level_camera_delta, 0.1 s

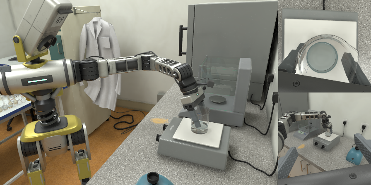R -461 181 683, 98 7 20, 21 -27 -94, 110. L 234 448 769, 34 90 -26, -59 0 -81, 72. Camera 600, -2 38 92, 100 4 0

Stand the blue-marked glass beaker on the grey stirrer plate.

R500500500 L500501500500500500522
